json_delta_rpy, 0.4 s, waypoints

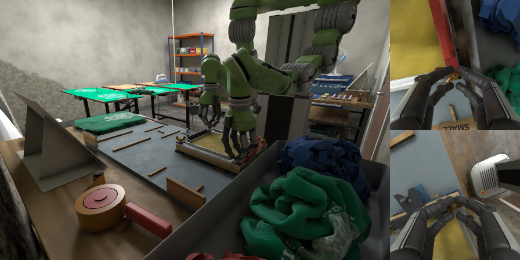R 399 -159 92, 0 0 -100, -94 35 0, 4, tips 18 -9 146, 18 10 146, -18 9 147, -18 -9 147. L 590 92 92, -11 0 -99, 25 97 -2, 4, tips 18 11 147, 18 -9 147, -18 -9 147, -18 9 147. Base. Camera 1073 334 356, -71 -62 -33, -65 76 -1

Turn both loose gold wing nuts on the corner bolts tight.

{"right": {"position": {"x": 0.6, "y": -0.1, "z": -0.5}, "rotation": {"roll": 0.0, "pitch": 0.1, "yaw": -37.6}, "thumb": {"thumb_x": 0.0, "thumb_y": -0.2, "thumb_z": 0.1}, "index": {"index_x": 0.0, "index_y": 0.6, "index_z": 0.1}, "middle": {"middle_x": 0.0, "middle_y": 0.3, "middle_z": 0.1}, "ring": {"ring_x": 0.0, "ring_y": -1.5, "ring_z": 0.8}}, "left": {"position": {"x": 0.6, "y": -0.3, "z": -0.2}, "rotation": {"roll": -3.6, "pitch": -1.4, "yaw": -37.6}, "grip": 0.02, "thumb": {"thumb_x": -0.7, "thumb_y": -1.8, "thumb_z": -0.6}, "index": {"index_x": 0.0, "index_y": -0.1, "index_z": -0.3}, "middle": {"middle_x": 0.0, "middle_y": -0.2, "middle_z": 0.2}, "ring": {"ring_x": 0.0, "ring_y": 0.9, "ring_z": -0.3}}, "base": {"forward": 0.0, "left": -0.1, "turn_left": 0.0}}
